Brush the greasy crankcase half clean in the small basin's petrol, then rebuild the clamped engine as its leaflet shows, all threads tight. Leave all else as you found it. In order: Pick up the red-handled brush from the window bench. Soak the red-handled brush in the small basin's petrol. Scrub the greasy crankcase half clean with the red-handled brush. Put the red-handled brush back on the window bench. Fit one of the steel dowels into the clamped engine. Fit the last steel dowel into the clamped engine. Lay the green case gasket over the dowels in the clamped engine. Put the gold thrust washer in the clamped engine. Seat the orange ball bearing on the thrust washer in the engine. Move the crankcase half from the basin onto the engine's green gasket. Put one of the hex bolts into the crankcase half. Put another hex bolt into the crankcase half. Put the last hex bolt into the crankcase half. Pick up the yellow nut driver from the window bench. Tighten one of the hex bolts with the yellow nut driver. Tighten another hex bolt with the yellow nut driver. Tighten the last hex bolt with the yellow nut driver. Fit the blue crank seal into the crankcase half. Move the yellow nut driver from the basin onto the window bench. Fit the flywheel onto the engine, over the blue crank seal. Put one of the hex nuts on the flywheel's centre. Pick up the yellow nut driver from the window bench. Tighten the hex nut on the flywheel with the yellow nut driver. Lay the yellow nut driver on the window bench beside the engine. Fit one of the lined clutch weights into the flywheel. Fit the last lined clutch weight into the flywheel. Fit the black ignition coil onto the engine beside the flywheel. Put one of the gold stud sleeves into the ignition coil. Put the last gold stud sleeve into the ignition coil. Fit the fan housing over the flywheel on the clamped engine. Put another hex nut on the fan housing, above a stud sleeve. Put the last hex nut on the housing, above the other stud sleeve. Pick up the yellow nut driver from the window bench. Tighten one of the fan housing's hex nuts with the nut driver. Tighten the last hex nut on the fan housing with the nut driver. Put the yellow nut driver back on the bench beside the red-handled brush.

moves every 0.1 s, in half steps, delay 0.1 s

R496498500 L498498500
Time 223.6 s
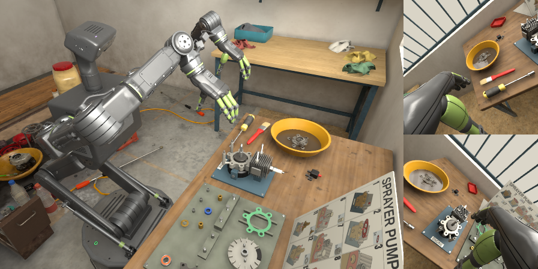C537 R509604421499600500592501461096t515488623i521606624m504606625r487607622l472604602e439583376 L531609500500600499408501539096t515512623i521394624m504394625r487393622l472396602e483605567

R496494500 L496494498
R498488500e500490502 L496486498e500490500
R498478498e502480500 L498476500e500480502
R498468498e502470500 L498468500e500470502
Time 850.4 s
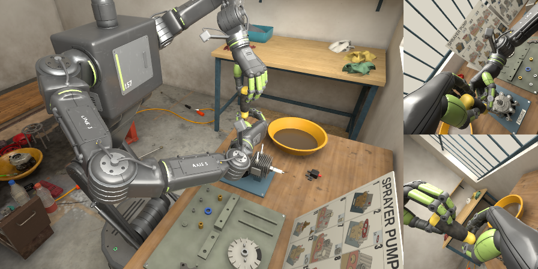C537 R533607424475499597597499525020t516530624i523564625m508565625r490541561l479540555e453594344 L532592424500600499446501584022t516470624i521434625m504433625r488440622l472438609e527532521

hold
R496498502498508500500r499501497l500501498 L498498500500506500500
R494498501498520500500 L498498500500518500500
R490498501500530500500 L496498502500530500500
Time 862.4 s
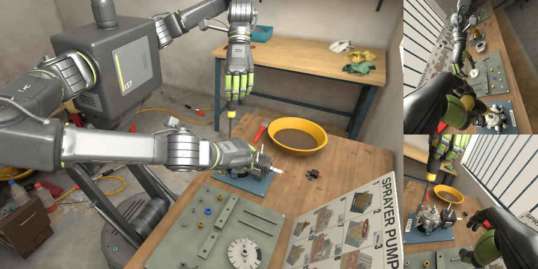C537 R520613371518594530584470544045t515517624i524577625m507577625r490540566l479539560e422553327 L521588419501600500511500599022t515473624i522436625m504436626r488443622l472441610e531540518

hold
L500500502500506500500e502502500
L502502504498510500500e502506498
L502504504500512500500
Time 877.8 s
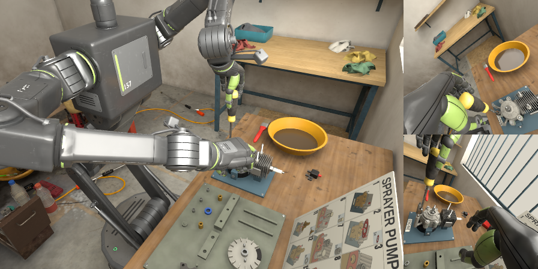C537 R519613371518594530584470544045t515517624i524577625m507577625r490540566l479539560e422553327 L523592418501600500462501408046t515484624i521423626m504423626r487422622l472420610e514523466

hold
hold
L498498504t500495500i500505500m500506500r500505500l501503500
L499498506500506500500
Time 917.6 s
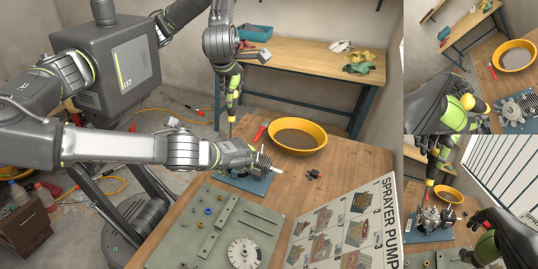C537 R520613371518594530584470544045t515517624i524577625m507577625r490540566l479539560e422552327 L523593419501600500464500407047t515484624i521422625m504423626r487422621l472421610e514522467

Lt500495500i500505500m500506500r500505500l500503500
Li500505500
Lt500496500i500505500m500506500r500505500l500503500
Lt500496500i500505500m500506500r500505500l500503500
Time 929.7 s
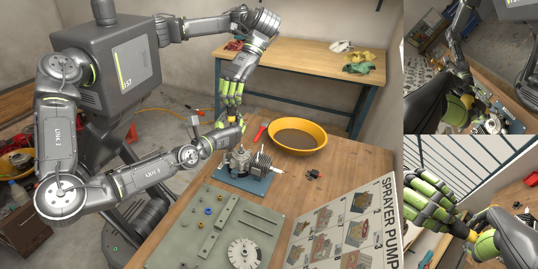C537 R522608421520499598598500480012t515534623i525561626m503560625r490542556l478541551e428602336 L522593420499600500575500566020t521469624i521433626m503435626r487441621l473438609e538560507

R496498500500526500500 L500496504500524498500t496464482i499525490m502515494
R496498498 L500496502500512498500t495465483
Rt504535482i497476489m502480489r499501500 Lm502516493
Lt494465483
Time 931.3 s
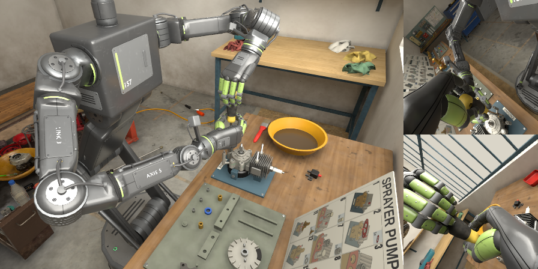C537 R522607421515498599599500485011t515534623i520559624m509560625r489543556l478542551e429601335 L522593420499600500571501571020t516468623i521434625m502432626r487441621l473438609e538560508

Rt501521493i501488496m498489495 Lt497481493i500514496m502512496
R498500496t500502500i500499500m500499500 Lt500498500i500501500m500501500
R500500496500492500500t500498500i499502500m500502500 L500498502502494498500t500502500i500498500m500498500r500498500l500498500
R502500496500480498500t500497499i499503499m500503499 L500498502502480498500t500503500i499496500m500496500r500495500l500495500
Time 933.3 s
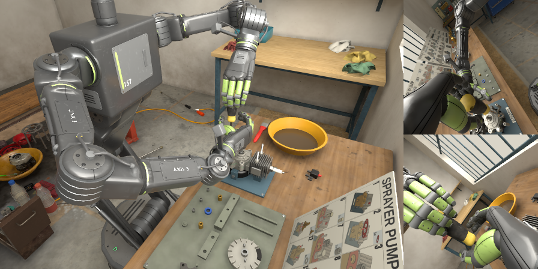C537 R522607419480499598598500520044t515517624i523576625m506577625r490541566l478539560e445584336 L522592420500600500540500592046t515484624i521422625m504422625r487422622l473420609e536555515

hold
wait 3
R498498502 L496498502
hold
hold
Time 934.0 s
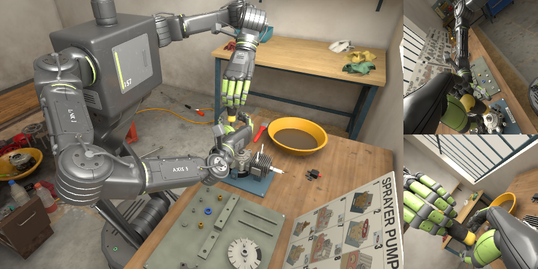C537 R522607419480499598598499520044t515517624i523576625m506577625r490541566l478539560e445584335 L522592420500600500540500592046t515484624i521422625m504422625r487422622l473420609e536555515

R498498502
hold
Rt500505500i500496500m500495500 Lt500495500i500504500m500505500r500505500l500505500
hold
Ri500496500m500495500 Lt500495500i500504500m500505500r500505500l500505500
Rt500504500i500496500m500495500 Lt500496500i500504500m500505500r500505500l500505500
Ri500496500m500495500 Lt500496500i500504500m500505500r500505500l500505500
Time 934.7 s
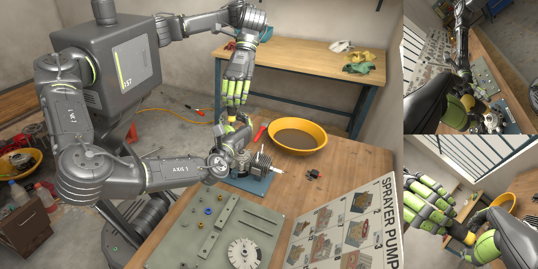C537 R522607419480499598598500520035t515522624i523572625m506572625r490541566l478539560e445584335 L522592420500600500540500592037t515479624i521426625m504427625r487427622l473425609e536555515

Rt500504500i500496500m500495500 Lt499496500i500504500m500505500r500505500l500505500
Rt500504500i500496500m500494500 Lt499496500i501504500m500505500r500505500l500505500
Rt500504500i500496500m500499499 Lt500495500i500504500m500505500r500505500l500505500
Rt500504500i500496500m500500499 Lt500500499i500499500m500505500r500505500l500505500
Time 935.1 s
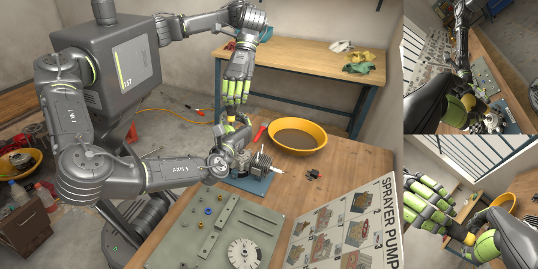C537 R522607419480499598598500520026t515526624i523567625m506566626r490541566l478539560e445584335 L522592420500600500540500592028t515475625i521431625m504434625r487433622l473432609e536555515

Rt499500500i501500500m500498499 Lt500493498i500503499m500501499r500503500l500503500
Rt501514496i499494498m499490497r500500499l501500499 Lt502476493i500512497m500505498l500501500
Rt503529489i498486495m499483494r500500497l501500497 Lt503468489i499516496m501507497
Rt505541480i497480492m499479490 Lt503471489
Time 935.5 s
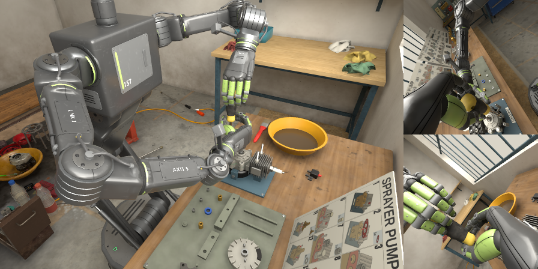C537 R522607419480499598598500520023t515528624i524565625m506566625r490541565l478539559e445584335 L522592420500600500540500592024t515472624i521431625m504435625r487438622l472436609e536555515

Rr500500497l501500497 Lt502472489i499518495m501510496r500501500l500501500
Ri497481493m499479490r500500497l501501497 Lt502469487i499521493m500512495
Lt502465484i499523492m500513495
R498498502500506500500i498480493r500501497l500500498 L498498502500506500500t503462481i499525491m501514494
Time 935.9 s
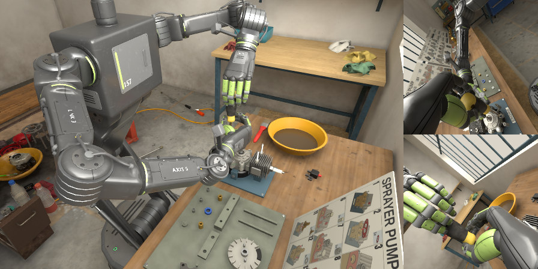C537 R522607419480499598598499520019t515530624i523564625m506565625r490540561l479539555e445584335 L522592420500600500540500592023t516470624i521431625m504434625r487439622l472437609e536555515

R496498502500520500500l500500498 L498498502500520500500t503464483i500524492m502513495
R492498503500532500500 L498498500500534500500t501471488i500520494m502511496
R490498503500542500500r500501498l500501498 L496498500500542500500t502467486i500522493m501512495
R489498505500542500500 L496498500500544500500t501463483i499524492m501513495
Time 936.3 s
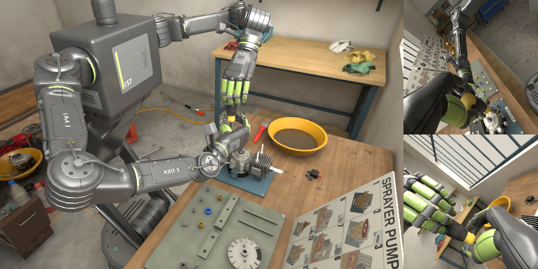C537 R522607419494499600600500506019t515530624i524564625m506564625r490541559l479540553e438588333 L522592420500600500552500585022t517470624i521431625m504435625r487439622l472437609e537557513

R491498505500538500500 L496498502500540500500t500461481i499525491
R493498505500534500500t504537482i497479491m499477489r500501498l500501499 L496498502500534500500
R495498506500528500500 L496498504500528500500t497461481
R498496504500520500500 L496498502500520500500
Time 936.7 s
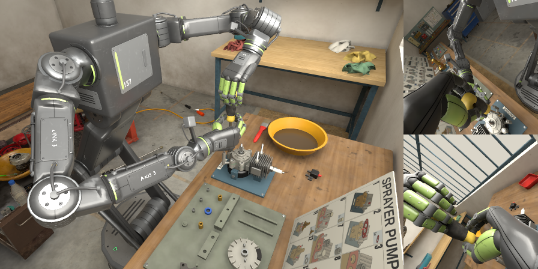C537 R521607419523498597597500477019t515532623i524565626m507566626r490542557l478541551e424605337 L522592420500600500574500567021t520470624i521431625m504436625r487439622l472437609e538560507

hold
hold
L496498504500504500500
Lt495462481
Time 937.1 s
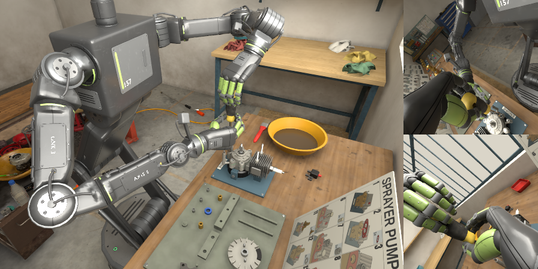C537 R521608419531499595595501469019t516532623i525565626m508566626r490543556l478541551e419612341 L522592420500600500579500561021t520470624i521431625m504436625r487439622l472437609e538560505

L496498502
R500496504500506498500 L496498502500506500500
R500496504500512498500 L496498502500514500500
R497496506500520498500 L496498502502520500500e500496480
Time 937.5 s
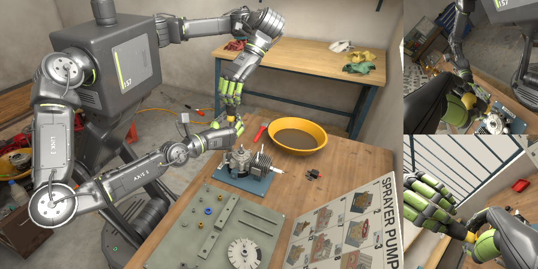C537 R521608419531499595595501469019t516531623i525565625m508566626r490543556l478541551e419614341 L522592420500600500580500560021t520470624i521431625m504436625r487439622l472437609e538561504

R497494506500524498500t505536483i496478491m497476488 L496498504502524500500t494462481
R497494506500526498500 L496498502500526500500
R497496506500524498500 L496498502500524500500
R500492504500518498500i494476489m506486492 L496498504500520500500t492462481
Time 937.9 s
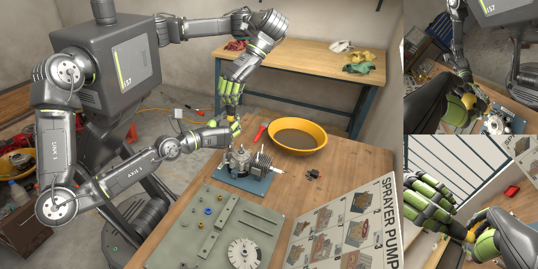C537 R521608419547499589589501453015t517532623i526565626m500558624r490543556l478541551e412626353 L522592420500600500588500547021t520470624i521431625m504436625r487439622l472437609e538560500

R500492504500510498500
hold
Rt498535483i499475490m501485492
Lt491462481m501512494
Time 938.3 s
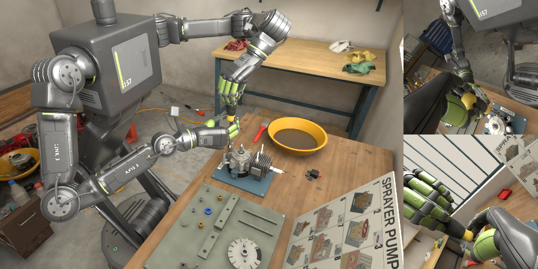C537 R521609419553500585585502447016t521532623i521566625m505559624r490543556l478541551e409632360 L523592420500600500592500540021t520470624i521431625m504436625r487439622l472437609e538561498

R500482504501504494500 L494498503500508498500
R499480506501512494500t496536483m499486492 L496498504500514498500
R499480506501520494500 L496498502500522500500t490462481
R497480506501524494500 L496498502500526500500
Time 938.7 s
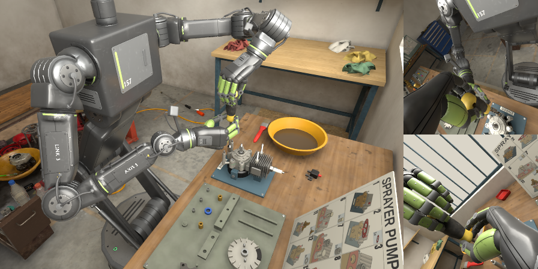C537 R521609419557500582582502443015t521532623i525565625m506559625r490543556l478541551e408634363 L523592420500600500593500537021t520470624i521431625m503436625r487439622l472437609e538561497

R497482506501524494500t496535483 L496498502500528500500
R499482506499522494500 L496498502500526500500
R500482504499518494500 L496498502500520500500
R500482504t495535483
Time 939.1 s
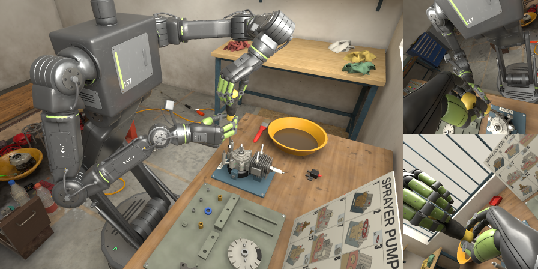C537 R521609419569501572572503431015t520532623i525565625m504559624r490543556l478541551e404641380 L523593420500600500598500520021t520470624i521431625m503436625r487439622l472437609e537561493

hold
hold
R500482504499508494500 L494498501500510498500e499490492
R500482504499514494500t494535483i495475489e501514550 L494496503500516500500
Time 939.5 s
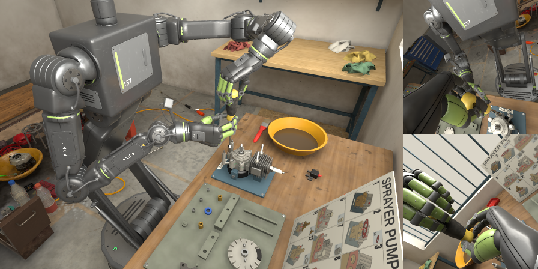C537 R521609419572500569569503428015t519532623i525565625m504559624r490543556l478541551e403642384 L523593420500600500598500517021t520470624i521431625m503436625r487439622l472437609e537561492

R499480506499516494500 L496496504500520500500
R500482504499518494500 L496496502500522500500
R500482504499518494500t494534483m502485491 L496498502500520500500
R500482504499516494500 L496498502500518500500
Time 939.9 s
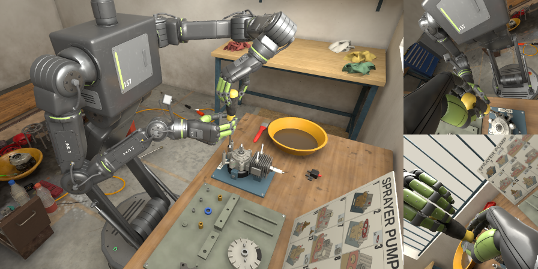C537 R521609419579501561561503421015t518532623i520566625m503560625r490543556l478541551e402645395 L523592420500600500600500506021t520470624i521431625m503436625r487439622l472437609e537561489

R500482502499510494500
Rt493533484m502484492
hold
hold
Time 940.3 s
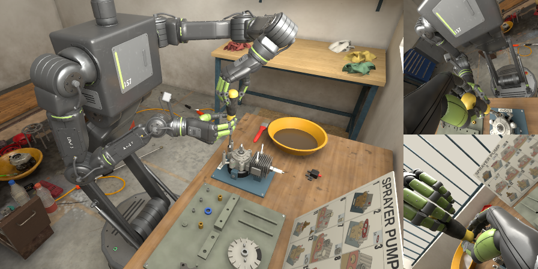C537 R521609419583501556556503417015t518533623i520566625m504560625r490543556l478541551e400645403 L523593420500600500600500500021t520470624i521431625m503436625r487439622l472437609e537561487

R502482498499492494500t491533484 L494496503502494498500
R504482498499480494500 L494496503502484498500
R504484496499474494500 L496498502500478500500e504494522
R504484498499472494500e525480394 L496498500500476500500
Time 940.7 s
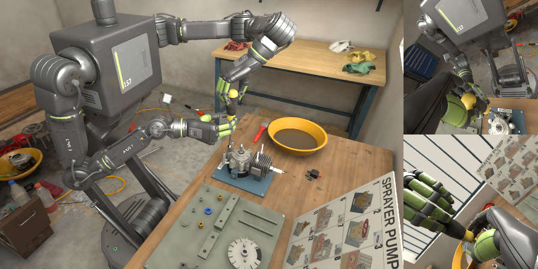C537 R521609419580501560560503420016t518532623i520566625m504560625r490543556l478541551e402645395 L523592420501600501600499505021t519470624i521431625m503436625r487439622l472437609e537561489

R504484500499476494500t492535483m501485492e526482408 L496498502500478500500
R504486502501480494500 L496496502500484500500
Rt492537481 L496496502500492500500t493463481i499524491m502515494
R502488504499494494500
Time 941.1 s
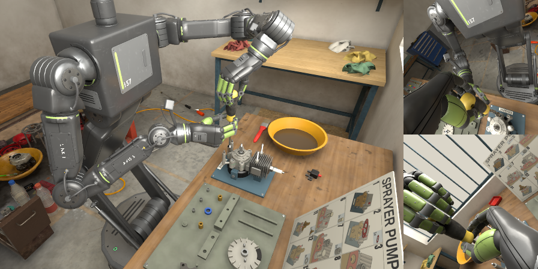C537 R521609418567500574574503433017t517530624i519564624m504560624r490543556l478541551e405640376 L522592420500600501597500525022t515470624i522431625m503434625r487439622l472437609e537561494

hold
hold
Rt498529488i501481493m501488494 Lt498472489i497517495m501511496
Rt497510497i501494498m501496498 Lt497490497i499506499m500504499
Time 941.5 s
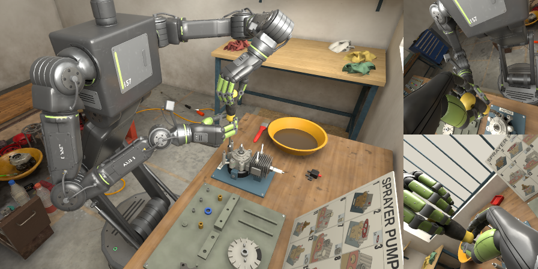C537 R521609418566500575575502434017t517530624i519564624m504560624r490543556l478541551e405640374 L522592420500600501596500526022t515470624i524432625m504434625r487439622l472437609e538561494

Rt500499500i499501500m500501500 L498500502t500501500i500499500m500499500r500499500l500499500
R498488502t499497500i498503500m500504501 L498500502500498498500t499503500i501497500m500497500r500496500l500496500
R487488491t499496500i499505501m500506501 L496500500500482498500t499504500i501495500m500494500r500494500l500494500
R477494471496496498500t498487500i501514501m500517501r500500503l500500503 L496500502500464500500t498513500i499488500m500487500r500489500l499485500
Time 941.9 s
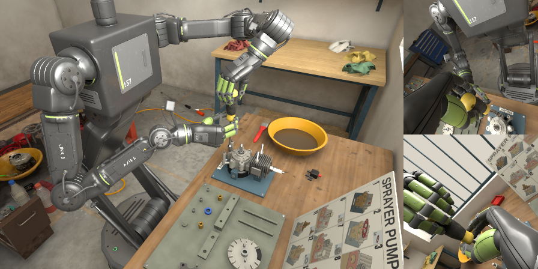C537 R521608418565500576576502435021t518527624i520567624m503561624r490543556l478541551e406639374 L522592420500600501596500527027t516473624i523430625m504433625r487437622l472436609e538560494

R473502447481484508500t498490500i503513501m501518500r500499503l500499503e483438390 L498500502500446500500t499511500i498489500m500491500r500489500l500487500e501494550
R479502429466470517500t498494500i503505500m503511500r500498507l501498506e501388337 L498498500500434500500t500507500i498495500r500490500
R491502431458466518500i503498500m503501500r500499504l500499504e519360339 L498498498500434500500i499503500m501500500
R502504442454464515500r500500504l500500503e531354373 L498498500498436500500m500501500
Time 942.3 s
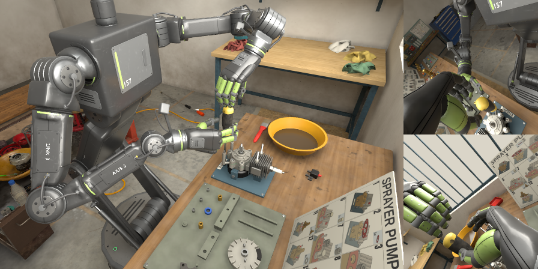C537 R516608409556513582583497444047t516517624i522579626m505579625r490541560l478540555e403626353 L522592420500600501579499561049t515484624i522418626m504422625r487424622l472421609e538559504

R505502450453466511500r500500502l500500502e533368409 L498498502498440500500
R507500454455466507500r500500502e530390439 L498496504498442500500
R507502454455466503500r500500502e530418463 L496498504500440500500t500499500
R507500452450462499500l501500501 L498496502500434500500
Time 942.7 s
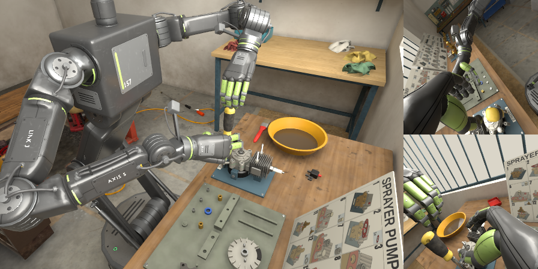C537 R517610397532546583595490469045t515517624i524576626m506577625r490541564l478540558e409598331 L522593419500600500543500590047t515484624i522422626m504423625r487422622l472420609e536556514

R505500452446460494500r500499501 L498498500500430500500
R505500454447458489500 L498498500500430500500
R505502454447458485500 L498498500500428500500
R505504454450458481500 L498498500500428500500
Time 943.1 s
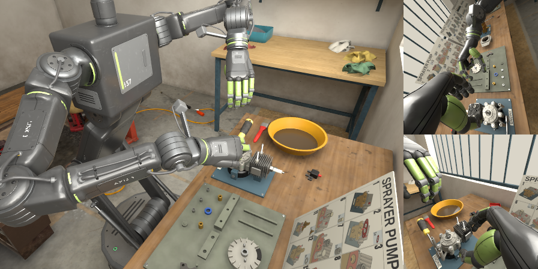C537 R518612385514575565598480503045t515517624i524576626m506577625r490540566l479539559e416590328 L522592419500600500493500600046t515484624i522422626m504423625r487422622l472420609e534548519

R503504454452460477500 L498498500500432498500
R502504460458464474500 L498498500500442498500e498470466
R499504468468470477500 L498498500500456500500
R500502484481484488500 L498498502500478500500
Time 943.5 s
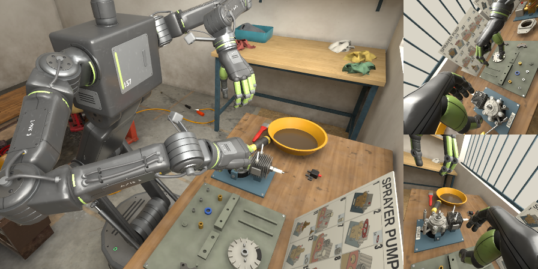C537 R519614374513592538587471539045t515517624i524576626m506577625r490540566l479539559e419588329 L522592419501600500445500584046t515484624i522422626m504423625r487422622l472420609e533541513

R500500498 L498498502500494500500
hold
hold
R498498502
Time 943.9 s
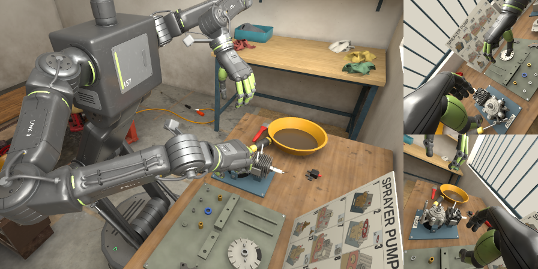C537 R519615372516594531583470547045t515517624i524576626m506577625r490540566l479539559e420588329 L522592419500600500437500578046t515484624i522422626m504423625r487422622l472420609e533540511

hold
B503505499
B508516499
R504498504500500500500 B512525500
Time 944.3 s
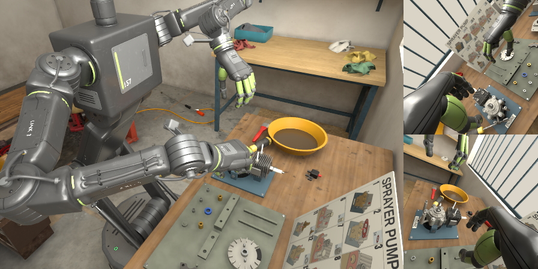C537 R520615372516594531583470547045t515517624i524576626m506577625r490540566l479539559e420588329 L522592419501600500437500578046t515484624i522422626m504423625r487422622l472420609e534540511

B512525500
B507515500
hold
hold
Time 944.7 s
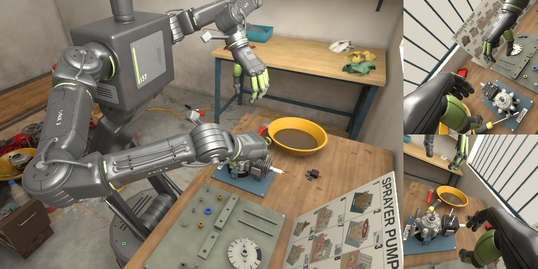C537 R531615380515594530583471548045t515517624i524576626m506577625r490540566l479539559e429589335 L533593427499600499437500578046t515484624i522422626m504423625r487422622l472420609e542540518

hold
hold
hold
hold
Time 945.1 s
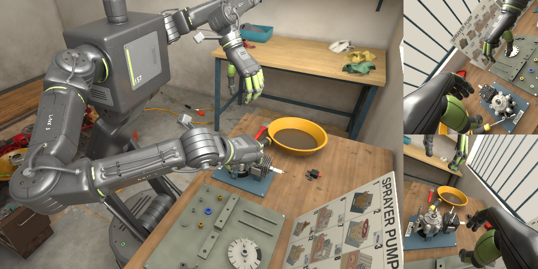C537 R527615377517593531583469547045t515517624i524576626m506577625r490540566l479539559e427588335 L529592424501600500438500578046t515484624i522422626m504423625r487422622l472420609e542540517

hold
hold
L492496499
Rt500502500i500499500m500499500 L496498500t500502500i499498500m500498500r500498500l500497500
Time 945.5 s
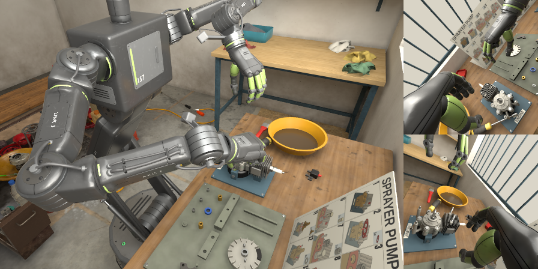C537 R528615378516594531583470547045t515517624i524576626m506577625r490540566l479539559e428588335 L531592425500600500437500578046t515484624i522422626m504423625r487422622l472420609e542540517

R506502521498512502500t500504500i500498500m500498500 L515496514500504500500t500506500i499494500m500494500r500494500l501495500
R517506550494528503500t500501500i500499500m500499500 L539494534500512500500
R523506571491538505500 L553492550498516500500i500497500l500497500
R524504579491544505500 L559492556498518500500
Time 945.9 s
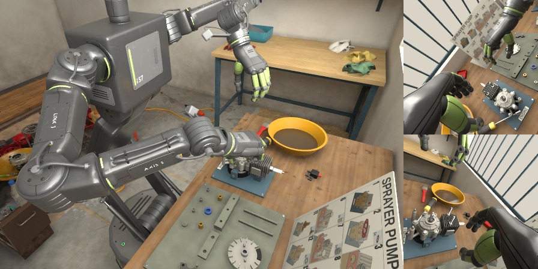C537 R530616384518595526589473536041t515519624i524575626m506575625r490540566l479539559e429588335 L536592429501600500442500582057t515489624i521417626m504417625r487417622l473415609e542542523

R524506583491548505500 L563490557500520500500
R529508587491552507500 L568488559500522500500
R533508592491556507500 L572488562500524500500e480526562
R535508594493560507500 L576490564500526500500e478518554
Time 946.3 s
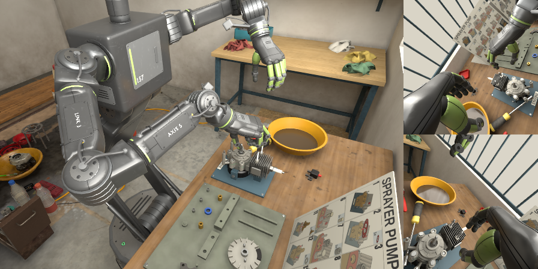C537 R536619403519597514598481503042t515518624i524575626m506575625r490540566l479539559e445592341 L551590442500600500456500590058t515489624i521417626m504417625r487416622l472414609e539549539

R532510596493560509500 L576488566500526498500
R531516594495558512500 L574486564500524498500
R529524591497558512500 L568488559500522498500
R527536587497556512500e582510637 L557492550500520498500
